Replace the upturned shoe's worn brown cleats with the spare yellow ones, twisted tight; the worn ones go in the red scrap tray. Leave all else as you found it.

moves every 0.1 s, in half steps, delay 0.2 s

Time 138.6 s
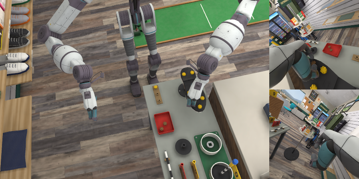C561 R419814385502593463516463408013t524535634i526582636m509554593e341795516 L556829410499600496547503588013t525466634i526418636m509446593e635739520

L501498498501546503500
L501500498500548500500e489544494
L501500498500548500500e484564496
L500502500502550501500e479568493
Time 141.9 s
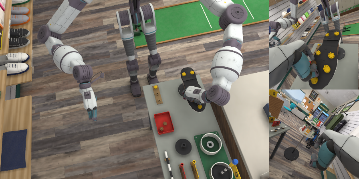C561 R419814385502593463516463408013t524535634i526582636m509554593e341795516 L555830410497600502589504454007t524463633i527426636m509446586e612756496

L503500499499408502500m500500496
L502500501499406502500
L502500501497414503500e561484573
L502500501497424503500m500499498e552464557
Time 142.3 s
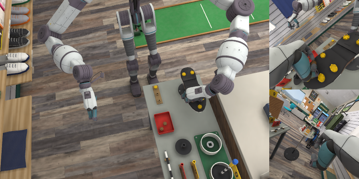C561 R419814385502593463516463408013t524535634i526582636m509554593e341795516 L555830410497600501599502517007t524463633i527426636m509446581e625756511

L502500501497430503500
L502500501497438501500
L501500503499444502500e520464520
L501500503499446502500
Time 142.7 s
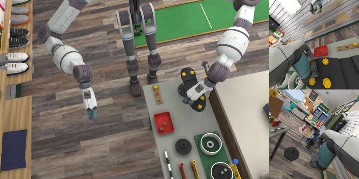C561 R419814385502593463516463408013t524535634i526582636m509554593e341795516 L555830410498600498577503564007t524463633i527425636m509445579e633749520

L499500502500448500500
L499500504498448499500
L499500504498446499500
L499500502498444499500
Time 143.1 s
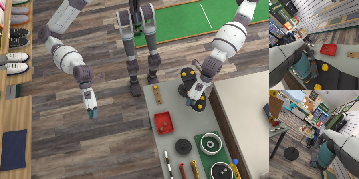C561 R419814385502593463516463408013t524535634i526582636m509554593e341795516 L556829410498600497546503589007t523463633i527425636m509445579e635746523

L499500502498436499500
L499500502500426500500e481538487
L499502502500418500500
L499502502499412497500e459542455
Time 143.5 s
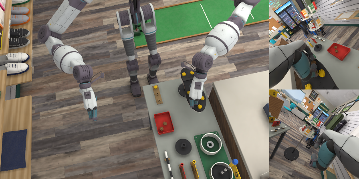C561 R419814385502593463516463408013t524535634i526582636m509554593e341795516 L556829410499600497500503600007t524462633i527425636m509445579e633754523

L499502504499406497500
L499502502501404498500e435542432
L497502501503414497500
L497500501501428496500
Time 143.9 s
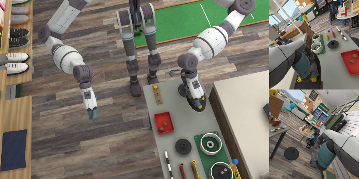C561 R419814385502593463516463408013t524535634i526582636m509554593e341795516 L556829410500600496437503577007t524463633i527425636m509445579e623763512

L499500502501452496500
L499500502501478496500
hold
hold
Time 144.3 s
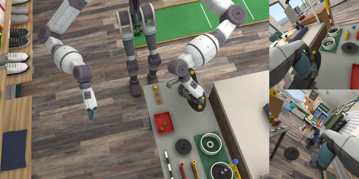C561 R419814385502593463516463408013t524535634i526582636m509554593e341795516 L556829410502600497413503549007t524463633i527425636m509445579e615768505

hold
L498498499t501493497m500499499
L500494500i501509496
L500488500t501494498i501508496e504488495
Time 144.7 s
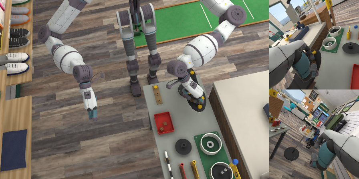C561 R419814385502593463516463408013t524535634i526582636m509554593e341795516 L556829410503600498413504549007t524463633i527425636m509445579e614768504

L500484500
L500482500
L500482500
L500484500
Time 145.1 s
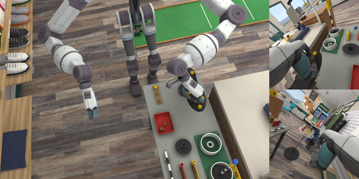C561 R419814385502593463516463408013t524535634i526582636m509554593e341795516 L556826410503600497413504549008t524463634i527426636m509444578e615766504

L500488500
hold
L500498500
hold
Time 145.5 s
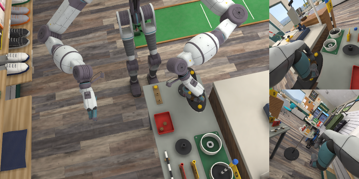C561 R419814385502593463516463408013t524535634i526582636m509554593e341795516 L556823410503600498413504549008t525463634i527426636m509444578e615766503

hold
L496488499500502500500
L489480494498504499500
L477488487492510499500
L464510481486516497500
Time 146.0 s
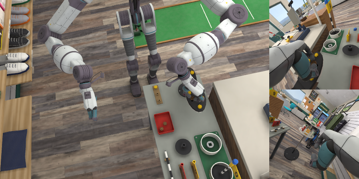C561 R419814385502593463516463408013t524535634i526582636m509554593e341795516 L555821410504600497414505550008t525463634i527426636m509444578e615765503

L457528478476524496500e497512503
L454538475466530494500e502518513
L452548474462538493500e503526520
L446558474465544492500e502528518
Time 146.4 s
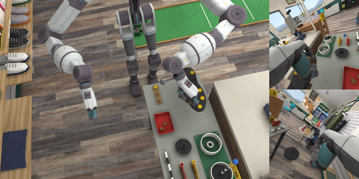C561 R419814385502593463516463408013t524535634i526582636m509554593e341795516 L547826404505598480424517562008t525463634i527426636m509444578e614767503

L439566468476552489500e495520507
L435572462488556487500e489512496
L437574462493554489500e483508489
L444576467499548491500e479510486
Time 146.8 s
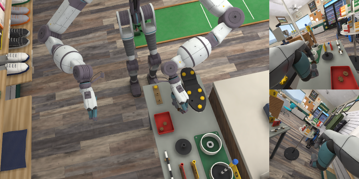C561 R419814385502593463516463408013t524535634i526582636m509554593e341795516 L534839396503593462453534581008t525463634i527426636m509444578e612771504

L458566474500536494500e479512486
L470554483499524496500e480514491
L484544490e484516496
L493532495
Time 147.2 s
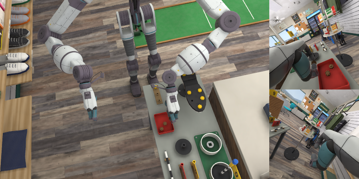C561 R419814385502593463516463408013t524535634i526582636m509554593e341795516 L524853390499593463479536591008t525463634i527426636m509444578e607774500

L498518499
L500504500
hold
hold
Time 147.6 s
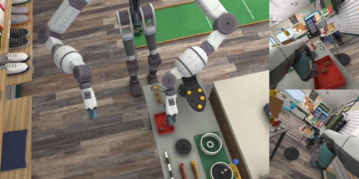C561 R419814385502593463516463408013t524535634i526582636m509554593e341795516 L523857389498593462480537591008t525463634i527426636m509444578e605776500

L501514498500502500500
L499528497
L496536499500502500500
L499534497e488514498
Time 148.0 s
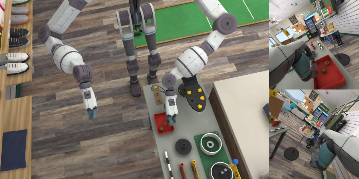C561 R419814385502593463516463408013t524535634i526582636m509554593e341795516 L523860389498593462480537591008t525463634i527426636m509444578e604777501

L499526497
L502534501
hold
L503508492502500501500
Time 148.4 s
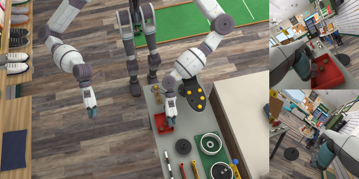C561 R418813386502593462516463409013t524535634i526582636m509554593e341795517 L523862388498592460481538590008t525463634i527426636m509444578e602779500

hold
L505508493
hold
L505508493
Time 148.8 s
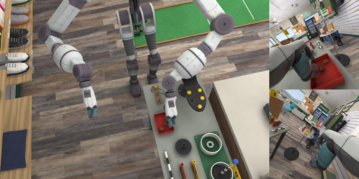C561 R418814386502593463516463409013t524535634i526582636m509554593e341795517 L522862388497592460480538590008t525463634i527426636m509444578e602779500

L502510490502500501500
L502510490
hold
L502506490
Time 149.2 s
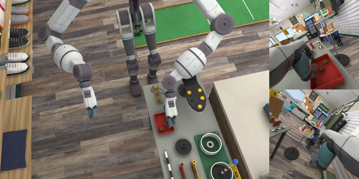C561 R418814387502593463516463409013t524535634i526582636m509554593e341795517 L522862388496592460480538590008t525463634i527426636m509444578e602779500

L502500490
L502494490
L501488492
hold
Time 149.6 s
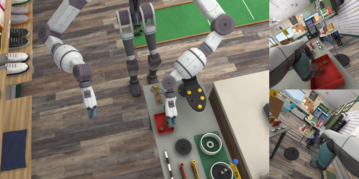C561 R418814385502593463516463408013t524535634i526582636m509554593e341795517 L522862387497592461480538591008t525463634i527426636m509444578e603779500

hold
L500504506
hold
L499502497500498500500
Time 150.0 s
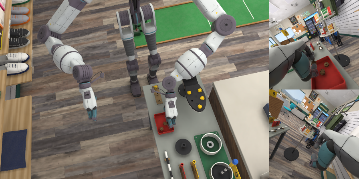C561 R419813385502593462516463409013t524535634i526582636m509554593e341795516 L522859387497592461480538590008t525463634i527426636m509444578e603778500

L495500496505490498500
L491496497508480495500
L487494495512466491500
L483496494516456486500e423512449
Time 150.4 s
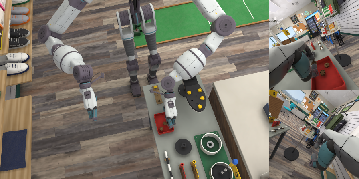C561 R419814384502593463516463409013t524535634i526582636m509554593e341795516 L522858386501593463474536590008t525463634i527426636m509444578e600778498

L478502490515448482500e396514439
L478510490514446479500e381522442
L481528495511458483500e393528461
L488540498507472488500e420526480
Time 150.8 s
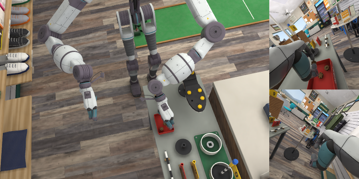C561 R419814385502593463516463408013t524535634i526582636m509554593e341795516 L519858385521595476447531579008t525463634i527426636m509444578e581781487

L496538501503486492500e450520492
L499530502e475514499
Le491506501
hold
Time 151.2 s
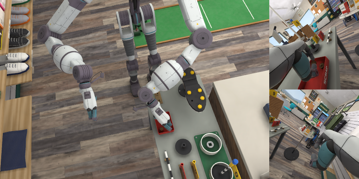C561 R419814385502593463516463408013t524535634i526582636m509554593e341795516 L518865384529594482439532573008t525463634i527426636m509444578e570786484

hold
L499504502
hold
hold
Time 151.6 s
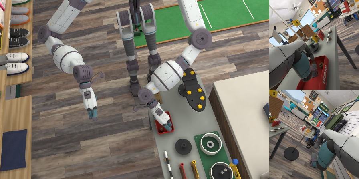C561 R419814385502593463516463408013t524535634i526582636m509554593e341795516 L518866384529594482440533573008t525463634i527426636m509444578e570786484

L500504500
hold
hold
hold
Lt500495498i501505497
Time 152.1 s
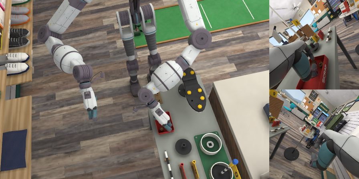C561 R419814385502593463516463408013t524535634i526582636m509554593e341795516 L518866384529594482440533573008t525463634i527426636m509444578e569786484

Lt500499499i500501499
Lt500501500i500499500
hold
Lt500502500i500499500
Lt500502500i499496500m500501504
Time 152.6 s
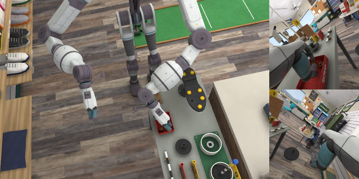C561 R419814385502593463516463408013t524535634i526582636m509554593e341795516 L518866384529594482440533573009t524464633i527425636m509444578e569786484

Lt500503500i499493500m500501507
Lt500501500m500500507
Li500497500m500500508
Lt500499500m500500507
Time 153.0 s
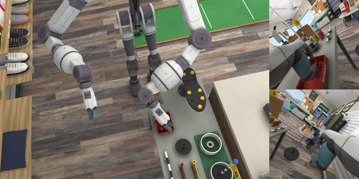C561 R419814385502593463516463408013t524535634i526582636m509554593e341795516 L518866384529594482440533573014t524466633i526419636m509445585e569786485

L498500499m500501506
L498494499
L500488500
L502480501
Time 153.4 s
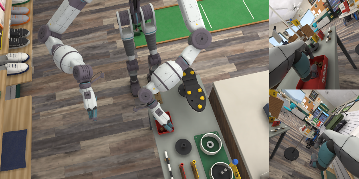C561 R419814385502593463516463408013t524535634i526582636m509554593e341795516 L518866384529594482440533573013t524466633i526418636m509446592e569786484

L501474504
L496468516
L494468534497500503500e530490506
L494474559492502510500e549500522
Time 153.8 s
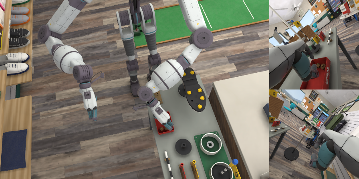C561 R419814385502593463516463408013t524535634i526582636m509554593e341795516 L518860386529594482440533573013t524466633i526418636m509446593e572784485

L493484578489504517500e564512540
L493494589485506524500e575522557
L491498595481506529500e578526566
L489504602482508532500e575528574
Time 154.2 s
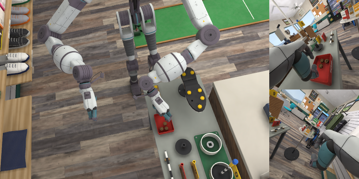C561 R419814385502593463516463408013t524535634i526582636m509554593e341795517 L515856401517595473438532572013t524466633i526418636m509446593e585786493

L487506608488508528500e565526572
L485508614501506515500e542518554
L480510614518504504500e522514533
L480510603530504498500e505510515
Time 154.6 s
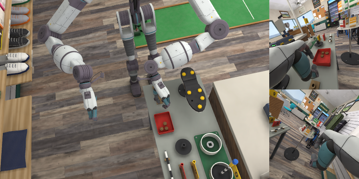C561 R419814385502593463516463408013t524535634i526582636m509554593e341795516 L512856423499594465436526572013t524466633i526418636m509446593e599791507

L483514594536502494500e496508505
L485516584536502494500e491508501
L487518576532502494500e490512503
L489522566521502495500e491516507
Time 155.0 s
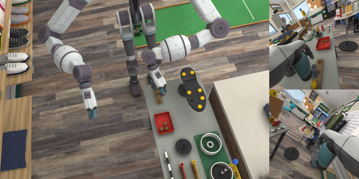C561 R419814385502593463516463408013t524535634i526582636m509554593e341795516 L508859445500599486438511578013t524466633i526418636m509446593e599793509

L492524552511500498500e492516510
L493522531
L496520516503500499500
L499512508
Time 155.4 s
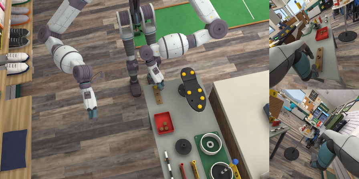C561 R419814385502593463516463408013t524535634i526582636m509554593e341795516 L506863457502600496439505579013t524466633i526418636m509446593e598796511

hold
hold
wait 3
L499498497
hold
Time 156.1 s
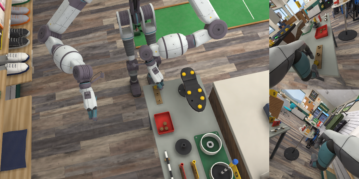C561 R419814385502593463516463408013t524535634i526582636m509554593e341795516 L506865458502600496439504579013t524466633i526418636m509446593e598797512

hold
L500502500
L499510496
L498516493
L498518495
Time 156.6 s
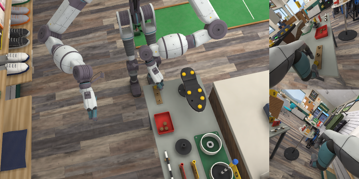C561 R419814385502593463516463408013t524535634i526582636m509554593e341795516 L506865457502600496439504579013t524466633i526418636m509446593e598797512

L499514497
L499510497
hold
L500502500
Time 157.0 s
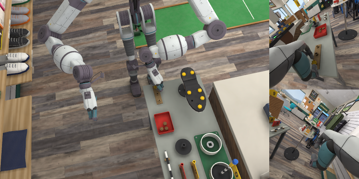C561 R419814385502593463516463408013t524535634i526582636m509554593e341795516 L506868456503600497439504579013t524466633i526418636m509446593e597798512

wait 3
Lt500497500i500504500
Lt500496500i500506500
Lt500496500
Li501506500
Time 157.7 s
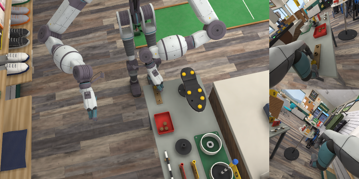C561 R419814385502593463516463408013t524535634i526582636m509554593e341795516 L505869456502600496439504579011t524464633i526420636m509446593e597798512

Lt500503500i500501500
L500500500502500501500t500500499i501503498m500500499
Lt500495497i501505496m500500496
Lt500493497i501507496
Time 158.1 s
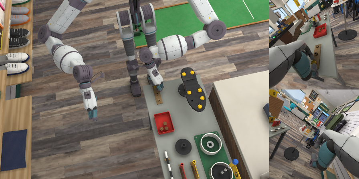C561 R419814385502593463516463408013t524535634i526582636m509554593e341795516 L505869456502600497439504579008t524464634i526424636m509446593e597798512

L500498500t501493497m500500496
L500494500t501494498i501506498m500500496
L500490500t501497499i501504499m500500496
L500486500t500497499m500500496
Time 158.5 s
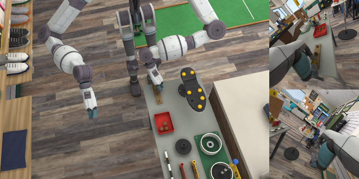C561 R419814385502593463516463408013t524535634i526582636m509554593e341795516 L505868456502600497439504579007t524463633i527425635m509446588e597798512

L503480499m500500496e505488491
L506470496m500500496e508484490
L513458488498498499500e513482492
L522448480493496502500m500499498e520478497
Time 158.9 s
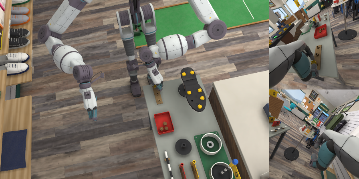C561 R419814385502593463516463408013t524535634i526582636m509554593e341795516 L506864456502600497439504579007t524463633i527425636m509446582e598796511

L534438470486492503500e529472502
L545432463478488503500e537470509
L553430460471486504500e540472514
L557430455466486505500t500496499i500505498e541474517
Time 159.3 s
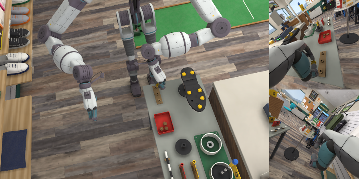C561 R419814385502593463516463408013t524535634i526582636m509554593e341795516 L512852450501599489435509576008t524463633i527425636m509445580e604790511

L561430448471484502500t500495498m500499499e536472513
L565428443478480501500t501494498i501506497e530466505
L570428436493480502500e524460494
L571434434510480502500t501496499i501504498e519458483
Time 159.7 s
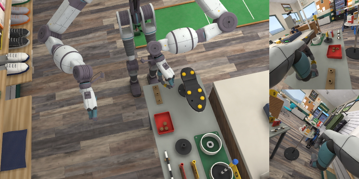C561 R419814385502593463516463408013t524535634i526582636m509554593e341795516 L524837439501595469427522565008t524463633i526425636m509444579e612784514

L571440432523482500500e509456474
L570450430532484501500t500496498e503454467
L569466431532486501500t500495498i501505498e499460468
R500502500 L566484435527488501500t500494498i501506497e495468473
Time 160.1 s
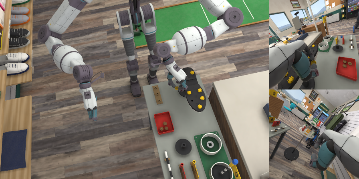C561 R419814385502593463516463408013t524535634i526582636m509554593e341795516 L540823425504597478418516555008t525463633i527425636m509444579e615774509

L556500444521492501500i501507497e494480481
L545514459510494502500t500493497i501508496e497490490
L530524475504496499500t500492497
L515522488
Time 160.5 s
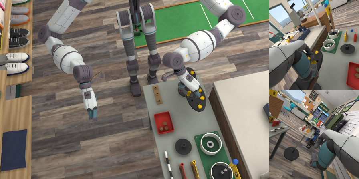C561 R419814385502593463516463408013t524535634i526582636m509554593e341795516 L553821413503600498414504550008t524463633i527425636m509444579e614769505

L504514495498500499500t501492497
L500508500t501493497i501507496
Lt501496498i501505498m500500499
Li501504498
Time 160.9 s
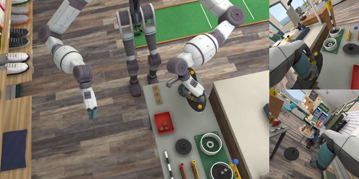C561 R419814385502593463516463408013t524535634i526582636m509554593e341795516 L556825410503600499413504549008t524463633i527425636m509444579e614770505

Lm500500501
L500506500
L501512498
L501516498
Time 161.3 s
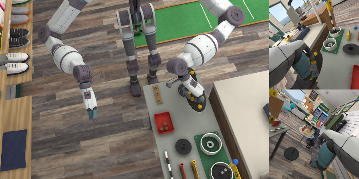C561 R419814385502593463516463408013t524535634i526582636m509554593e341795516 L556825410503600498413504549008t525463633i527425636m509444579e614771505

L500514500
L500512500
L500510500
L498508499
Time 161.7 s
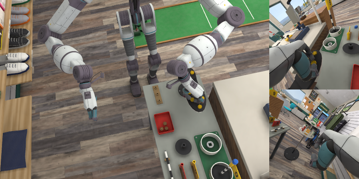C561 R419814385502593463516463408013t524535634i526582636m509554593e341795516 L556828410503600498413504549008t525463633i527425636m509444580e613772506

hold
L500502500500512500500t500496499m500501500
L500502500500532500500t500497499
L500502500500556500500t500496499i501505498e547470536
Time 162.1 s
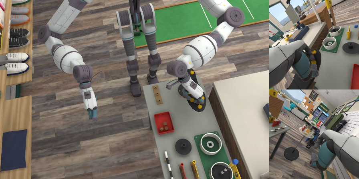C561 R419814385502593463516463408013t524535634i526582636m509554593e341795516 L556830410503600498414504550008t525463633i527425636m509444580e614772506

L498502499500576500500t500495498i501506497m500500499
L498502499499588502500t500494498i501507497e565458562
L498500499499594502500t501493498i501508496
L498500499499592502500
